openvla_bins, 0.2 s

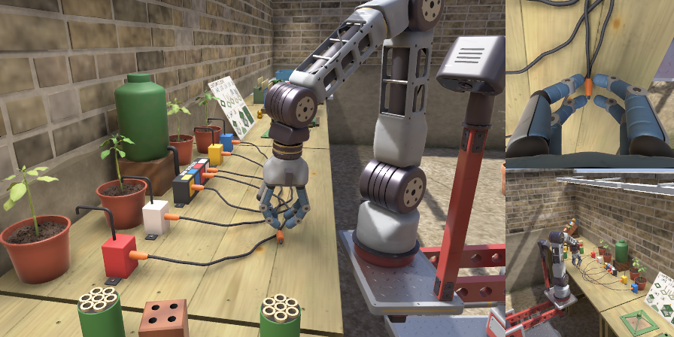R 63 109 792, -4 91 40, 100 2 4, 12, tips 19 -15 145, 18 13 144, -18 14 144, -18 -12 144. Base. Camera 409, -1 -95 -33

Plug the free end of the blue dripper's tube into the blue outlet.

126 140 131 133 130 124 36 128 128 128 128 128 128 128 127 129 128 128 129 128 128 128
